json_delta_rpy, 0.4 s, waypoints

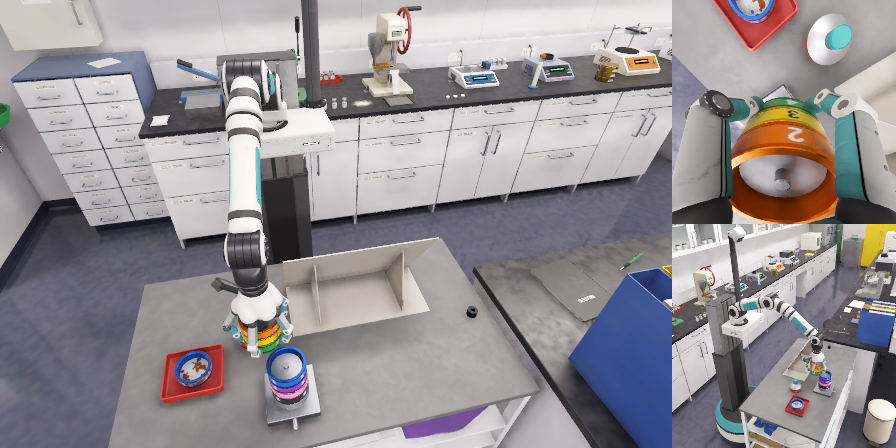R 752 -94 205, 3 0 -100, 0 100 0, 81, tips 0 -50 146, 48 -15 146, 28 39 146, -27 38 146, -46 -14 146. Base. Camera 1287 -45 943, -75 17 -64, 23 97 -1

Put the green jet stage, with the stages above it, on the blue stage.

{"arm": {"position": {"x": 52.8, "y": 36.5, "z": 12.1}, "rotation": {"roll": 0.1, "pitch": -0.4, "yaw": 0.0}, "grip": 0.42, "thumb": {"thumb_x": 0.0, "thumb_y": 33.5, "thumb_z": -12.5}, "index": {"index_x": -47.3, "index_y": 15.0, "index_z": -23.7}, "middle": {"middle_x": -28.4, "middle_y": -39.9, "middle_z": -24.1}, "ring": {"ring_x": 29.2, "ring_y": -38.5, "ring_z": -24.0}, "little": {"little_x": 44.9, "little_y": 16.2, "little_z": -23.0}}}
